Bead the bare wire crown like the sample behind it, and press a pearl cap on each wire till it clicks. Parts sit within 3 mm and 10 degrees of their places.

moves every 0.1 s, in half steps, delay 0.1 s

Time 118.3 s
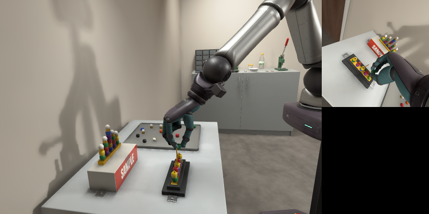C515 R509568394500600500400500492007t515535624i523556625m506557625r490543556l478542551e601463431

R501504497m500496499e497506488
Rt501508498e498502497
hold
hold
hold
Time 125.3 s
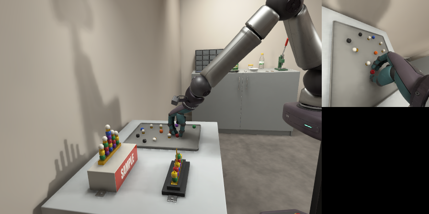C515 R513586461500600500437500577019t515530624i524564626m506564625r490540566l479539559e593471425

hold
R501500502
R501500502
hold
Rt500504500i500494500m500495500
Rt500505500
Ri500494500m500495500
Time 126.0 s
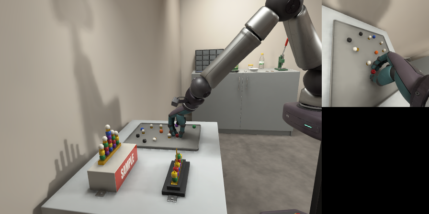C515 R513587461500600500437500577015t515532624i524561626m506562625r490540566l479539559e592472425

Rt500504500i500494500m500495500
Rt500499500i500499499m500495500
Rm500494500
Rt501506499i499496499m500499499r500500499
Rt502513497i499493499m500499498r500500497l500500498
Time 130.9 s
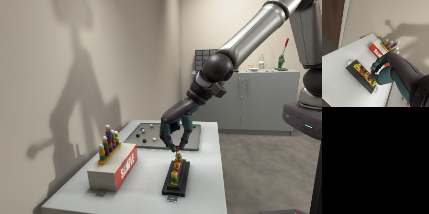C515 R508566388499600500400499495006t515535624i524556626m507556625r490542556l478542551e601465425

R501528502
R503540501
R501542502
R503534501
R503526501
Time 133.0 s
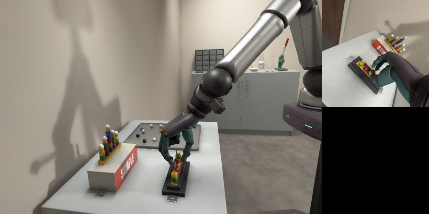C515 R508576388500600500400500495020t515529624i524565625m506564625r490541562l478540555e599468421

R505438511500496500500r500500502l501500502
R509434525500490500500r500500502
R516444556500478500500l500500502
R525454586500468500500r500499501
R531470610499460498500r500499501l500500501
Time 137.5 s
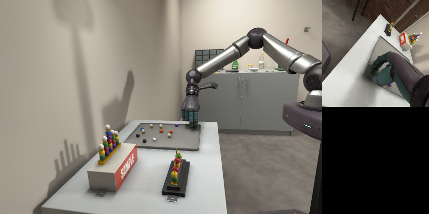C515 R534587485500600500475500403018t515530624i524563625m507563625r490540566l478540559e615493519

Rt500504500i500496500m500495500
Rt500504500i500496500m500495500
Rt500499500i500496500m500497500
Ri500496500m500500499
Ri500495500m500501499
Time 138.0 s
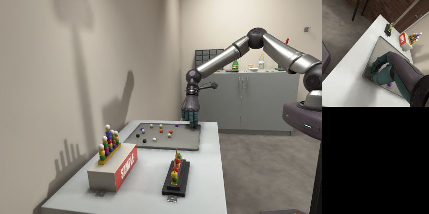C515 R534587485500600500475500403010t515532625i524557625m507558626r490540566l478540559e615493519

Ri500495500
Rt501504500i499500500m500498500
Rt501509498i499499499m499496499r500500498l501500499
R499490491500502500500t501508498i499500499r500500497l501500497
R494474475500506500500i499497499
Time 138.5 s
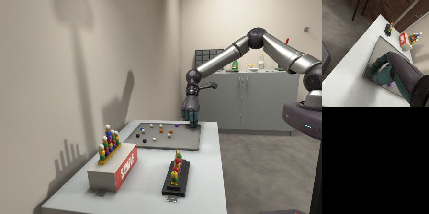C515 R534587485500600500475500403008t515533624i524556626m506557625r490540565l479540558e615493519

R487456449500514500500t501506498i499495498r500500497
R482442422500520500500t501507498m500497499r500500497l500500498
R476436397500526500500l500500498
R471434384500530500500t501508498i499495498m500496498r500500497l501501498
R469436378500530500500l501501498
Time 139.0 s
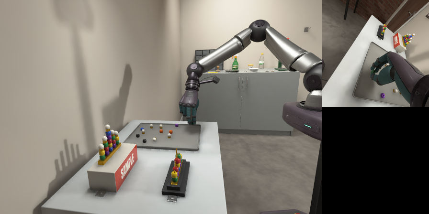C515 R529575468500600500460500408007t515534624i524556625m506557625r490540560l479540554e613482511

R468440376500532500500r500501497l500501498
R470444375500532500500
R469446374501532502500
R469448374499532503500m500497499r500501498l500501498
R469452374499532503500
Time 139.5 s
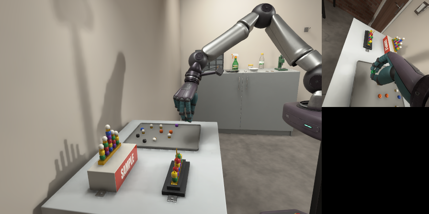C515 R523564444500600500441500419007t515534624i524555625m506556624r490541558l478541552e609471496

R469456371498534501500
R468460369500534500500r499502499
R467466367500534500500
R467472367501534502500
R464482367499534503500
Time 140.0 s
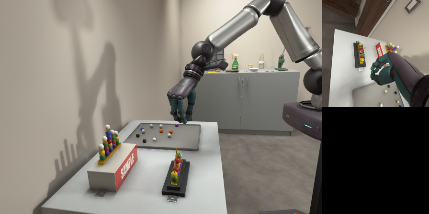C515 R515556416501600500423500436007t514534624i524555625m506556625r490543556l478542551e605462471

R466492366499534503500t501509497i498495498
R468512372498534501500t501510497i498494498m500496498
R472532383500530500500t501512497i498493498m500495498
R478550408500524500500
R486564436501516502500
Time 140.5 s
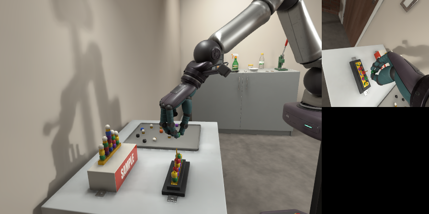C515 R508558388501600500410500457006t514534624i524555625m506557625r490543556l478542551e600462442

R494562464501510502500
R499552484t501507498i499495498m500496499
R501532494
hold
Rt502508498
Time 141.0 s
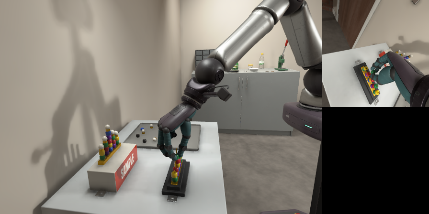C515 R506569381500600500407500462007t514534624i524555625m506557625r490543556l478542551e596468429

hold
hold
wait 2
R501498506
hold
hold
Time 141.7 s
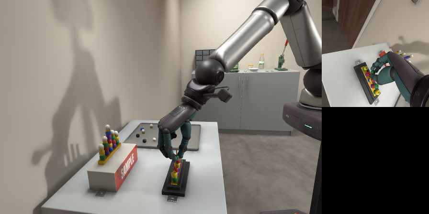C515 R506570381500600500407500462007t514534624i524555625m506556625r490543556l478542551e595468429

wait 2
R500500500
R500502500
R499506498
R500508500
R501510502
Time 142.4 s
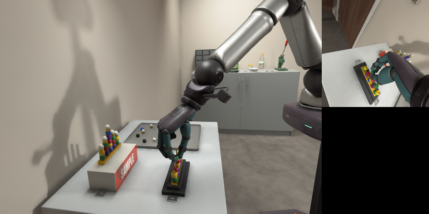C515 R506570381500600500407500462007t514534624i524555625m506556625r490543556l478542551e595468429

R501510502
R502510503
R501510502
R502510503
R503510501
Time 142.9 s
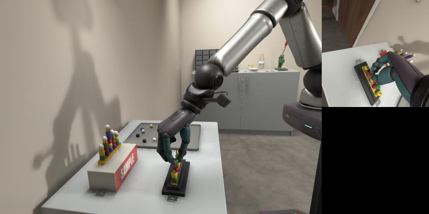C515 R506573381500600500407500462007t514534624i524555625m506556625r490543556l478542551e594469428

R503510501
R503512501
R501510502
hold
hold
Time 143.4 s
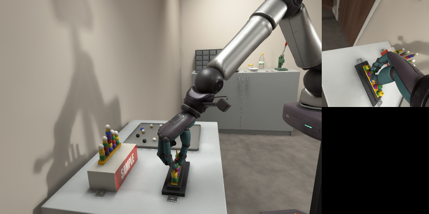C515 R506575381500600500407500462007t514534624i524555625m506556625r490543556l478542551e593470428

hold
hold
hold
hold
Rt501510497m500496498
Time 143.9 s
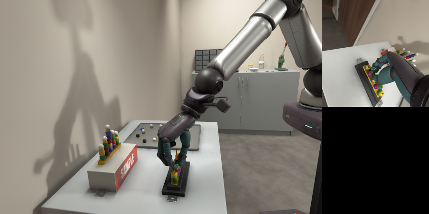C515 R506576381500600500407500462007t514534624i524555625m506556625r490543556l478542551e593470428

Rt501506498i499497499m500498499
Rt500501500i500499500m500499500
Rt500498500i500502500m500502500
Rt500496500i500504500m500504500
Rt500495500i500508500m500508500r500499501l500499501
Rt501496500i500508500m500507500r500499502
Rt501500500i500505500m500504500r500498506l501498505
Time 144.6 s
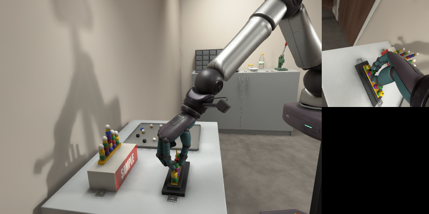C515 R506576381500600500407500462015t514529624i524559625m506560625r490543556l478542551e593470427

Rr500499504l501499504
R502488503r501497504l501499506
R502468503r500498503
R502448503r500499503l500499504
R501436502r500500502l500500502
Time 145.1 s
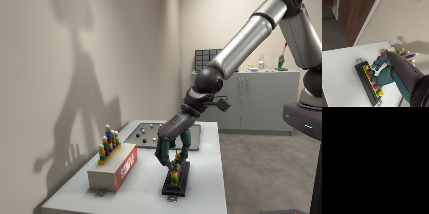C515 R506573381500600500407500462020t515529624i524564625m506564625r490539563l479539558e594469429

R503438508r500500502
R504452521498502501500r500501501
R504466545r500501501
R507482576r500501501
R509492605500502500500
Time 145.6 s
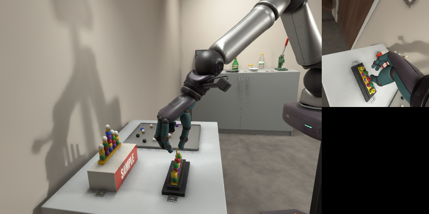C515 R506563384499600500407499463020t515529624i524564625m506564625r490540565l478539560e598465433

R512498622
R512502629500502500500
R513506631
R511508632499502498500
R513510631
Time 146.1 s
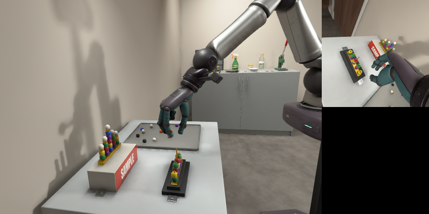C515 R508563412499600500407499464020t515529624i524564625m506564625r490540566l479539560e601461453

R511510632500504500500
R513514631
R513516631
R513516631500502500500
R513518631
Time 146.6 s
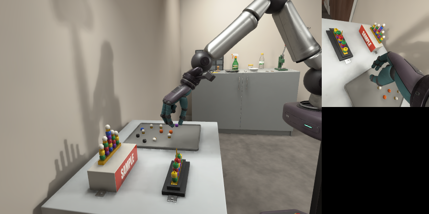C515 R510566440499600500406499466020t515529624i524564625m506564625r490540566l479539560e605462472

R512520629500502500500
R512520629500502500500
R512522629
R512524626500504500500
R511528620
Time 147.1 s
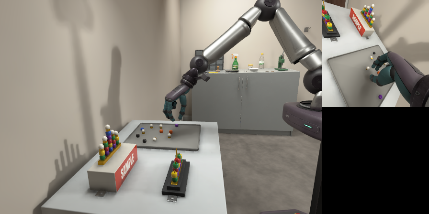C515 R512570465500600500406500467020t515529624i524564625m506564625r490540566l479539560e608466487

R509528610e518542574
R509530594
R508526573500502500500
R505524546
R503518524
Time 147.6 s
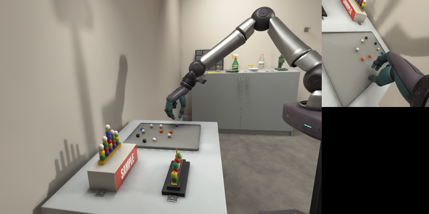C515 R514576488500600500405499469020t515529624i524564625m506564625r490540566l479539560e612475502

R504510510
R502504503
hold
hold
hold
hold
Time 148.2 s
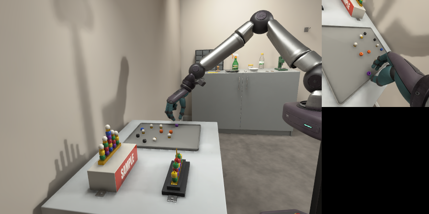C515 R514579492500600500405500469020t515529624i524564625m506564625r490540566l479539560e612477505

R502498496
hold
R502498496
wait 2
R502514499
R502530499
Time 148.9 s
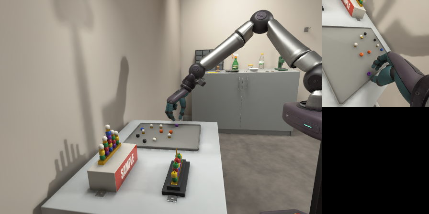C515 R514579491500600500405500469020t515529624i524564625m506564625r490540566l479539560e612476504

R503540498
R502538499
R502526499
R502516499
hold
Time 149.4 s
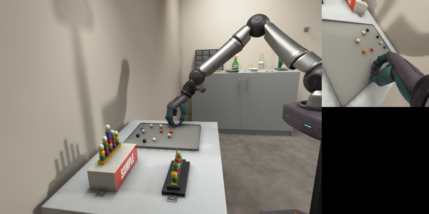C515 R514586491500600500405500469020t515529624i524564625m506564625r490540566l479539560e609480506

hold
hold
Rt500505500i500495500m500495500
hold
Rt500505500i500495500m500495500
Rt500505500i500495500m500495500
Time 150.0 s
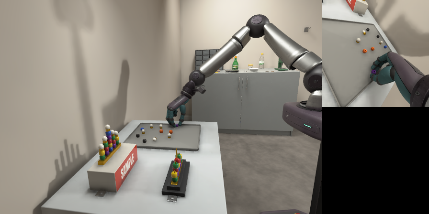C515 R514587491500600500405500469012t515533625i524560625m506560625r490540566l479539560e609481507

Rt500500499i500495500m501500500
Ri500495500m500501500
Rt500506498i499499499m500497498
Rt501512497i499498498m499494498r500500498l500500498
R502496496t501510498r500500497l501500497
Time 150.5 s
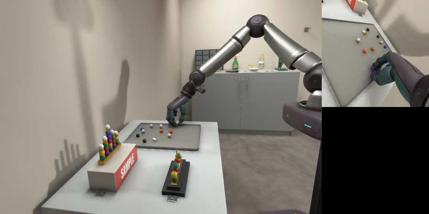C515 R514587491500600500405500469008t515534624i524556625m507560625r490540566l479539560e609481507

R501486483t500509498i499496499
R498472463500502500500i499496499m500493497r500500497l501501497
R496460429500504500500r500500497
R496454402500508500500l500500498
R495452381500508500500i500498499r500500497l500500498
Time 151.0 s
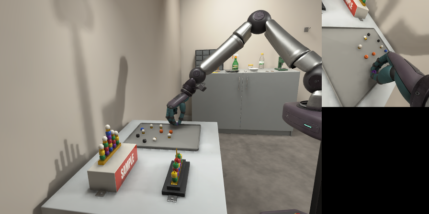C515 R514582484500600500404500471006t516536624i523555625m506559626r490540561l479540555e608477502

R494454372500510500500
R492456369500510500500t499509497r500501497l500501498
R493460368500510500500
R493462368500510500500
R493464368500510500500r499501499l500501498
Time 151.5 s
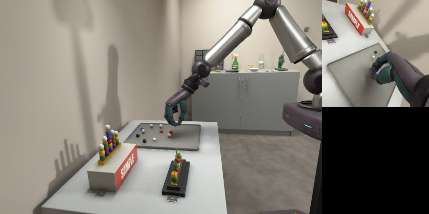C515 R512573456500600500403500478006t515536624i524555625m506559626r490541557l479541552e604464478

R493464368500510500500
R492466366501508502500
R492468366501508502500r500502499
R494470365500508500500
R494472365500510500500
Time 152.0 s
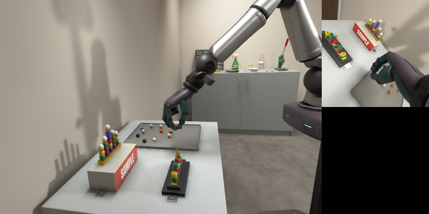C515 R510566427500600500401500485006t515536624i524555625m506559626r490543556l478542551e604459450

R494474365500510500500
R493478368501510502500
R494482372501508502500
R495490390500508500500
R495496409500506500500
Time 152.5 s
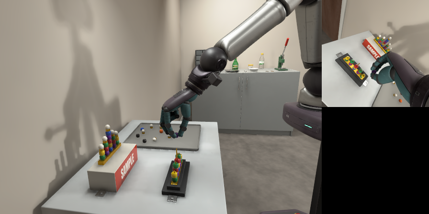C515 R508562399500600500400500492006t515536624i524555625m506559626r490543556l478542551e607461426

R497504438t499509497i500499500
R499508461500502500500
R501508483
hold
hold
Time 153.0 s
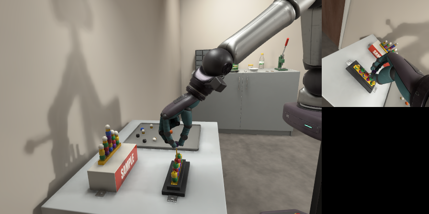C515 R508563387500600500400500495006t515536624i524555625m506560626r490543556l478542551e607465416

hold
hold
hold
R502498503
R503498505
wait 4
R503502501
R502504499
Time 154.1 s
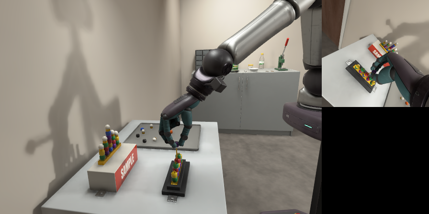C515 R508563388500600500400500494006t515536624i524555625m506560626r490543556l478542551e607465416

R502508499
R502510499
R503512501t498509497m499492496
R504512502
R502512503
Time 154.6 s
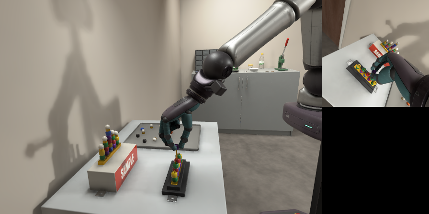C515 R508565387500600500400500494006t515536624i524555625m506560626r490543556l478542551e606466415

R501512502
R501512502
R501512502
R502512503
R502512503t498510497m500492497
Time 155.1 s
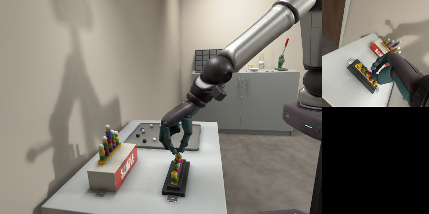C515 R508568387500600500400500494006t515536624i524555625m506559625r490543556l478542551e605467414

R501512502
R501512502
R501514502m500491496
R503512501
R504508502
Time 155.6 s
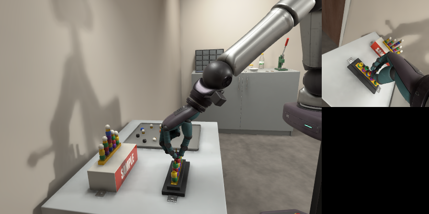C515 R508572387500600500400500494006t514536624i524555625m506560626r490543556l478542551e604468413

hold
hold
Rt499511496
hold
Rt499509497m500493497
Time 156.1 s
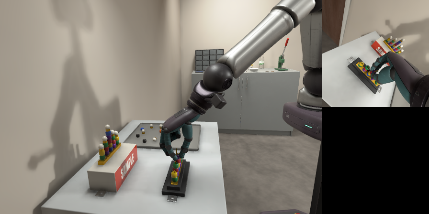C515 R508572387500600500400500494006t515536624i524555625m506560626r490543556l478542551e604469413

R501498502t500503499m500497499
Rt500499500i500501500m500501500
Rt500497500i500504500m500503500
Rt500495500i500506500m500505500
Rt500494500i500508500m500505499r500498503l500498504
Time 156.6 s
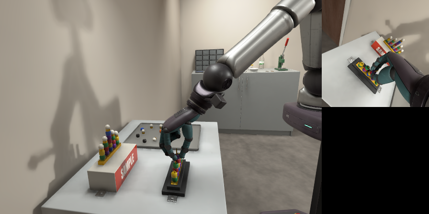C515 R508572387500600500400500494011t515534624i524557625m506562626r490543556l478542551e604469413

Rt500496500m500501499l500499503
Rm500499500r500498506l501498506
R501496502r500500504l501499503
R501480502r500500503l500500503
R500464504r500500502l500500502
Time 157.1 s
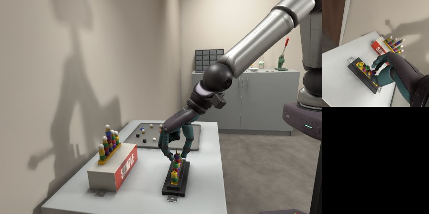C515 R508572387500600500400500494020t515529624i524564625m506564625r490541562l479539556e604469413

R498458515498498501500r500500502
R491464534498494501500r500500502l500500502
R479476565500490500500r500500502l501500501
R470486592500484500500l501500501
R462492613500480500500r500499501
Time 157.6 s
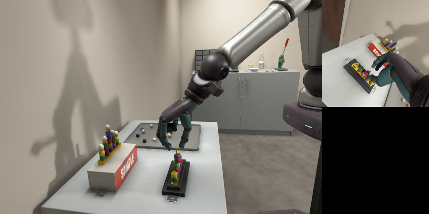C515 R506566392500600500400500491020t515529624i524564625m506564626r490541565l478540559e604465419

R459498624500476500500r500499501
R458502630500476500500
R458504630498476501500
R458506630498476501500
R458510630498476501500
